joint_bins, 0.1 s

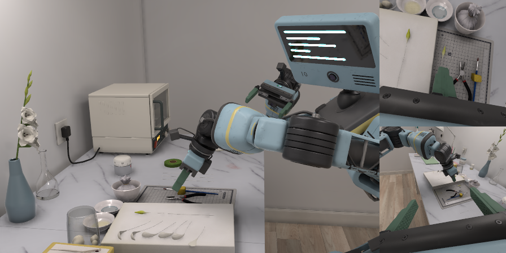R joints 102 33 -23 140 -103 76 8, 418 -52 241, 42 86 -29, 89 -32 34, 110. L joints -23 137 66 100 83 -64 -121, 655 236 73, 53 -1 -85, -1 -100 1, 0. Torso joints 226. Camera 428 1247 513, 18 -95 -25, -98 -17 -3

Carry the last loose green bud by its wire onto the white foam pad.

128 128 128 128 128 128 128 255 125 130 127 123 127 131 126 21 128
